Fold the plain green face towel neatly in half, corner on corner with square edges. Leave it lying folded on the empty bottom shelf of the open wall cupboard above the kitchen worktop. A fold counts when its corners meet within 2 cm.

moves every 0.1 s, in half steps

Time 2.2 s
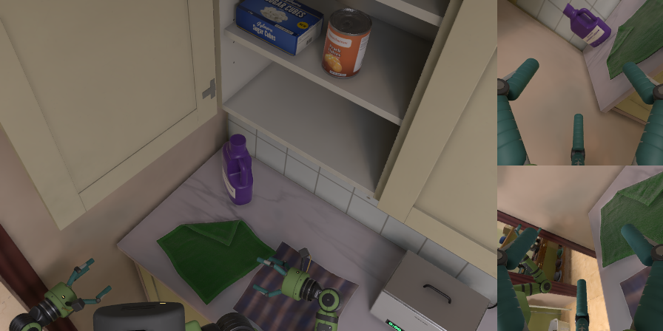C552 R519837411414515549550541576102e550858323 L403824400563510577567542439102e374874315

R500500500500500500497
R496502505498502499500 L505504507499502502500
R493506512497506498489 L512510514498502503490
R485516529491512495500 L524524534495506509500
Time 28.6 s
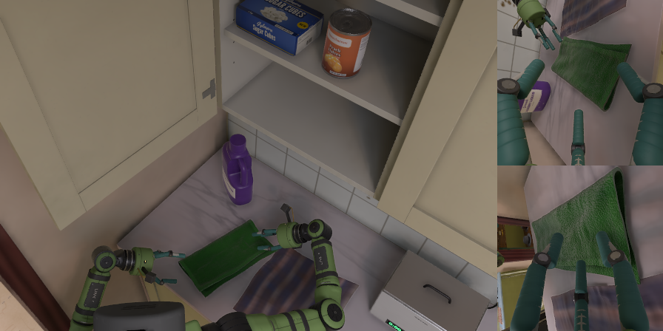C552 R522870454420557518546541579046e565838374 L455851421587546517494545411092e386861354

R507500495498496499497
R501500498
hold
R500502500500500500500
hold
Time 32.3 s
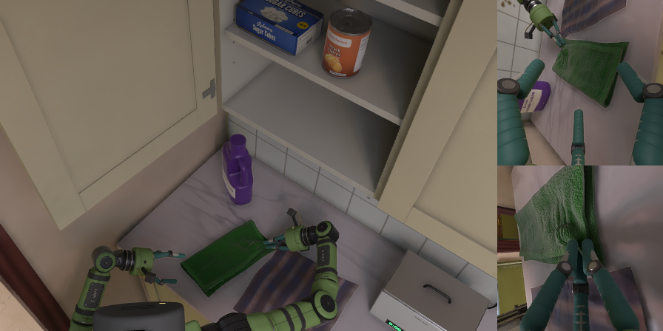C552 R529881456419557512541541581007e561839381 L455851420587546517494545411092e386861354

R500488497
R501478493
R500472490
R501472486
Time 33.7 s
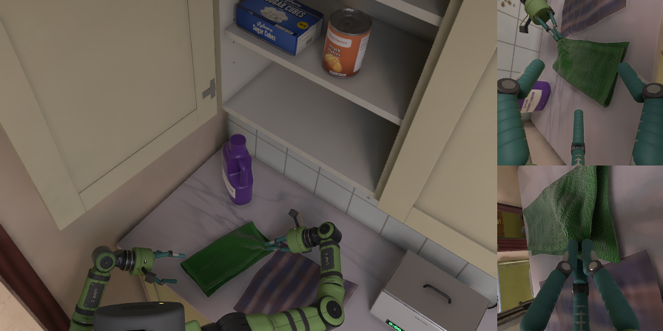C552 R529876452419557512541541581008e565837376 L455851421587546517494545411092e386861354

R506500505498500499504
R509498507
R510496510498502499512
R507494508
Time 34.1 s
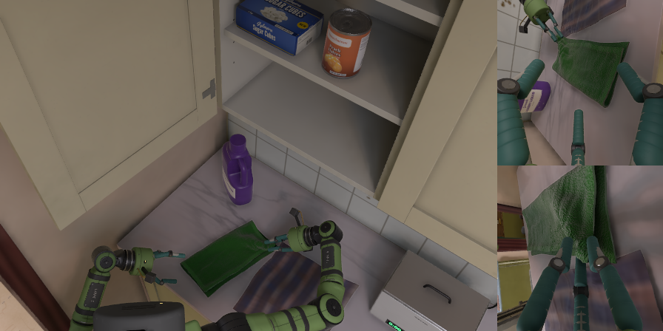C552 R531875453419558512542541581021e565836377 L455851421587546517494545411092e386861354

R503490505500502500517
R500482503500502500500
R498470503500506500516
R496454502500514500500
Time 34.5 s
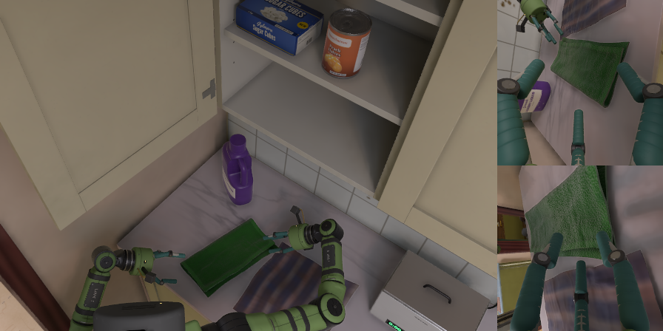C552 R531872454420558514543541580049e565835377 L455851421587546517494545411092e386861354

R493444502500522500505
R488448506500532500500
R484462510500540500500
R483480515500546500500
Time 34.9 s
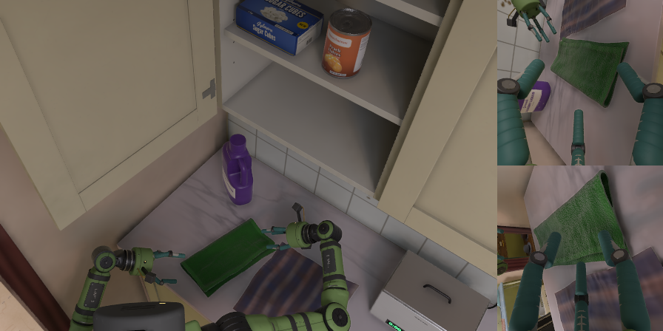C552 R529865455423558527557541571053e568835370 L455851420587546517494545411092e386861354

R481492518500550500500
R482500519502550501500
R480502520502552501503
R480502520502552501500
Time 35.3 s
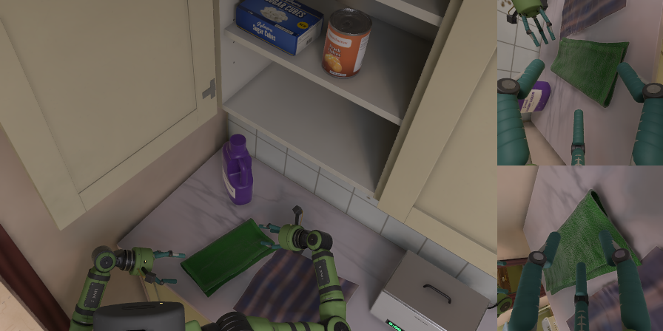C552 R526865458434558547574541553056e569838362 L455851421587546517494545411092e386861354

R480502520502552501500
R481502518500550500500
R482502516500548500500
R485502513502542501500
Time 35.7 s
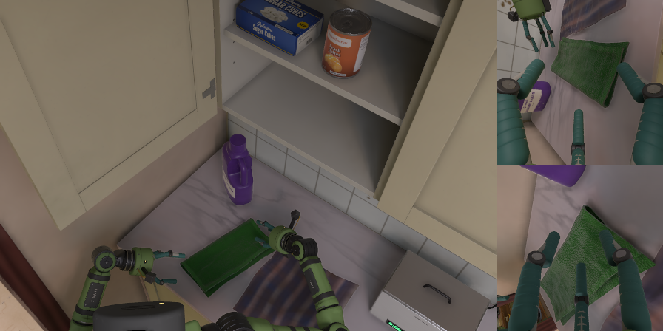C552 R523866461450559563586540531056e569839357 L455851421587546517494545411092e386861354

R487500510502532501500
R492500507502520501500
hold
hold
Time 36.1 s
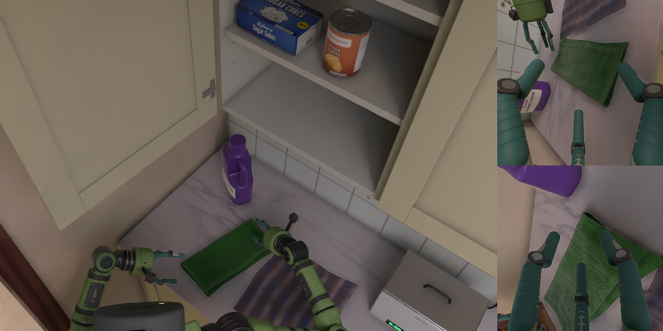C552 R522866462457558569589541522056e569839356 L455851421587546517494545411092e386861354

hold
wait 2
L503502500499496502500
L507506501499488502495e510512490
L517512501498476503500
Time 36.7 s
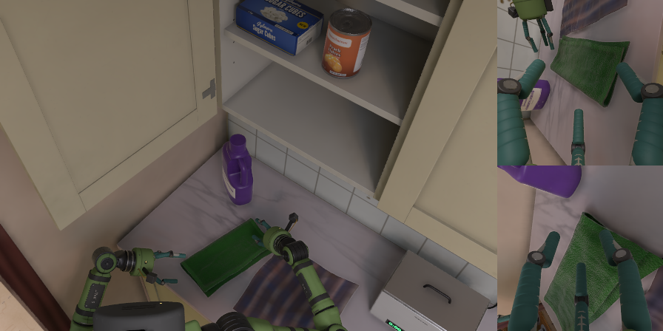C552 R522866462457558569589541521056e569839356 L455851421586546520497544410087e386861353

L526516500495464503491
R500498500 L534520499492452507500
L538522497491442508495
L541524496491436508500e555538459
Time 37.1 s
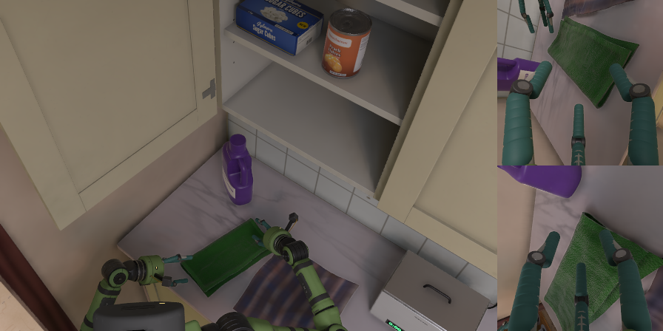C552 R522865462457558569589541521056e569839356 L461855420577551539518541410076e390866349

L542524495494434508495e569536457
L541522496494434508500e581532462
L541520496494436508495e564516479
L535514497494444508500e496484528
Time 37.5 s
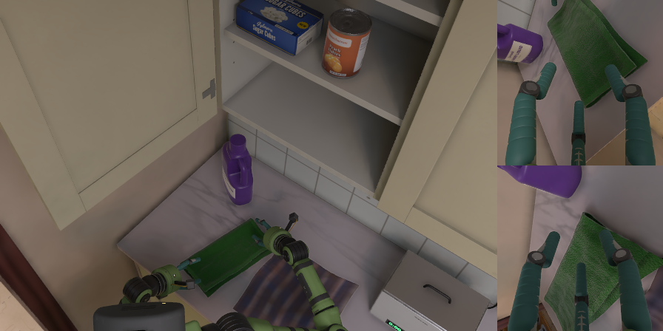C552 R522865462457558569589541521056e569840356 L468859420557556560546538420067e401871343

L531510496495454506500e425436583
L522510497496462505500e386386626
L516518500495464503494e396346642
L516526500492456504500e449326643
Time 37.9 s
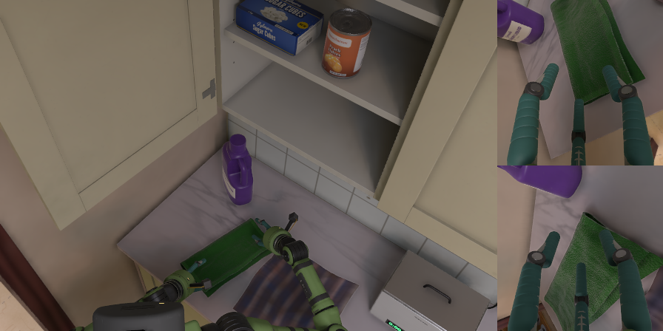C552 R521865462457558569589541521056e569839356 L473860419541559569561538431061e389858358

L518532499491446505496e515342621
L521536499492440507500e569382587
L521540499493440505500e595426554
L517542498496446505500e592460529
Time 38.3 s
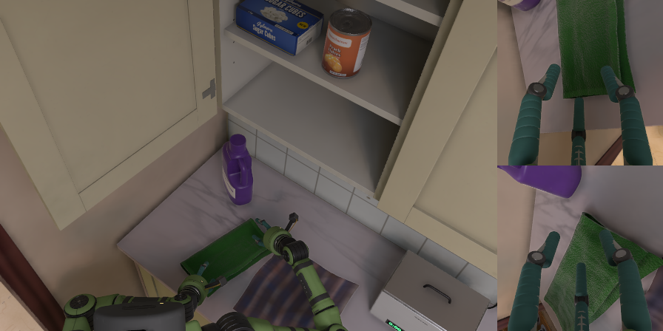C552 R522865462457558569589541521056e569839356 L476866419517563576578538451057e395837374

L510544497498456503497e579482513
L504538498499468502500e556490506
L501532498500478500500
hold
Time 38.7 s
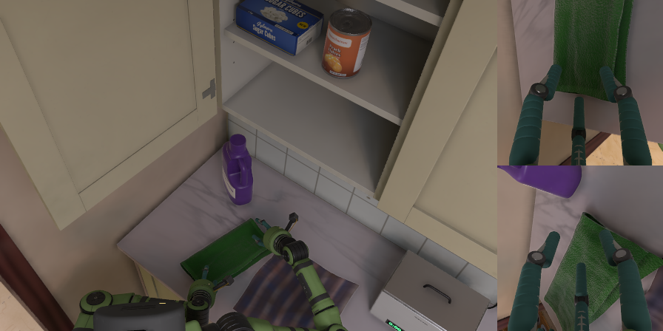C552 R522865462457558569589541521056e569839356 L477872419502564577585539465054e405835376

hold
hold
hold
L500502500
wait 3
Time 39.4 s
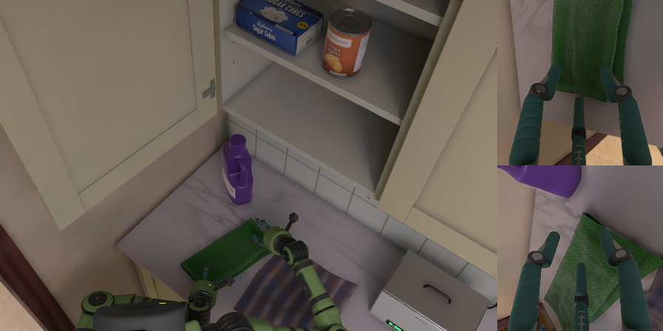C552 R522865462457558569589541521056e569839356 L477873419502564577586538466054e406835376

L497506498499498502500e500494503
L497512495497498500500e502490504
L495522493e502490504
L498528493e500492503
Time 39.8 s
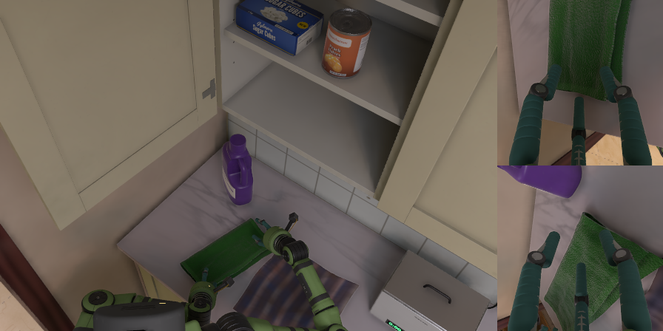C552 R522865462457558569589541521056e569839356 L476875418501565576586538467054e406834376

L497530495e502492504
L500524497500500500493e502490504
L498516499e503494502
L500510497500500500488e502496501
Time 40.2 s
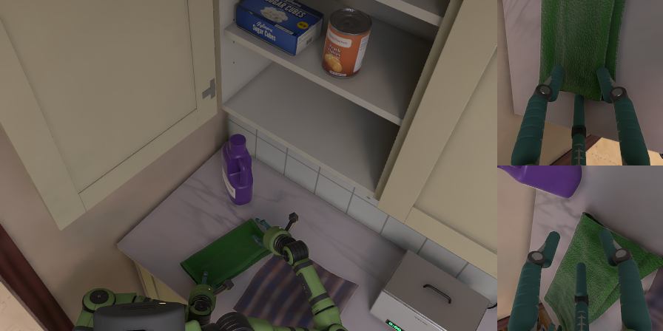C552 R522865462457558569589541521056e569839356 L476879417501565576586538467044e407833377

hold
L501504496500500500493
hold
L501502496500500500496
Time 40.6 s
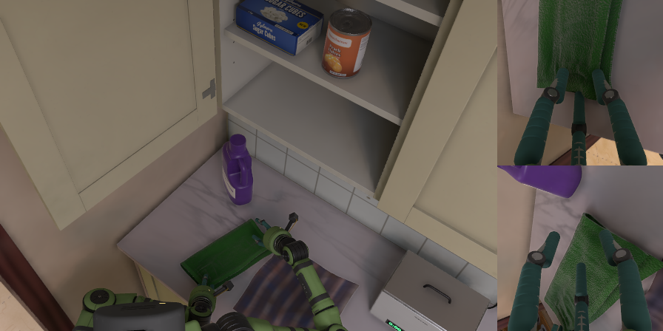C552 R522865462457558569589541521056e569839356 L476879417501564576586538467032e407833377

L500502497
L500504497500500500490
L500504497500500500490
L500504497500500500492
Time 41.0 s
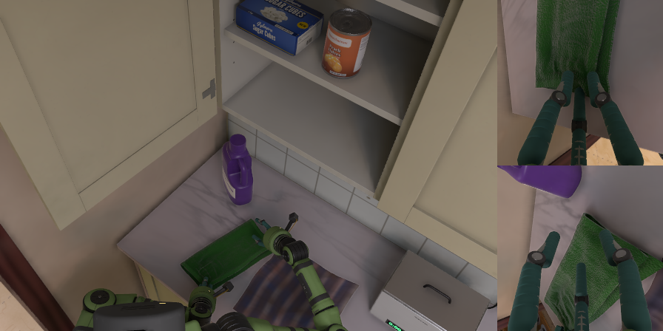C552 R522865462457558569589541521056e569839356 L476880416501564576586538467018e407833377

L500504497
L500506497500500500493
L500506497500500500493
L500506497
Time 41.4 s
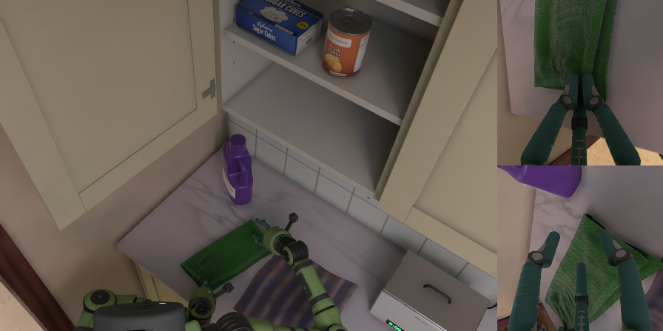C552 R522865462457558569589541521056e569839356 L476881416501564576586538467007e407834377

L500506497
hold
hold
hold
L500494497
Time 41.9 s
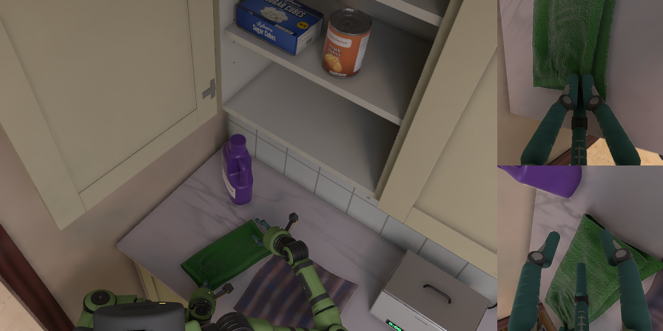C552 R522865462457558569589541521056e569839356 L476881416501564577586538467007e407834376

L501484496
L501474493e503476510
L500468490e505462514
L501474486e506466512
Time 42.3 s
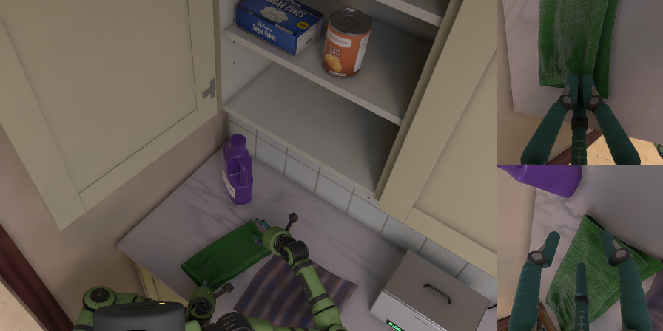C552 R522865462457558569589541521056e569839356 L476877414501564576586538467007e407831377

L500482484
L500492487
hold
hold
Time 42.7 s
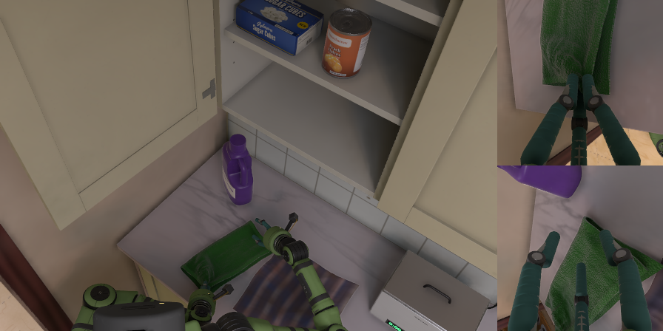C552 R522865462457558569589541521056e569839356 L476876412501564576586538467007e407829378

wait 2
L500498500
L499496502500500500514
L500494503
L500490503500500500529
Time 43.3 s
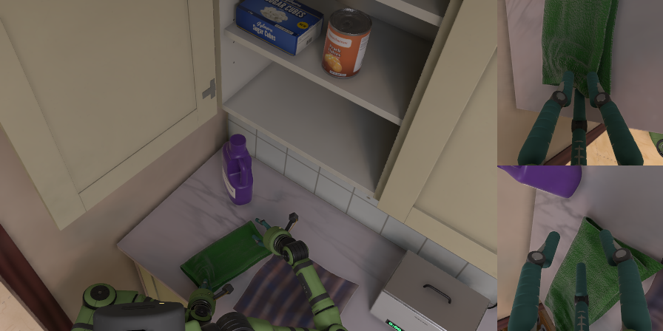C552 R522865462457558569589541521056e569839356 L476875413501564576586538467026e407829378

L500482503500502500500
L499470504500506500514
L498454506500514500500
L495442506500522500510
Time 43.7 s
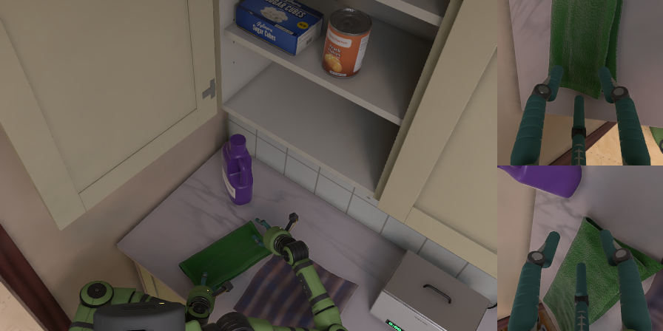C552 R522865462457558569589541521056e569839356 L476870413504565576585538463052e406826379

L490442510502534497500
L480448512504546495507
L470458515507558495500
L464464517508566493507
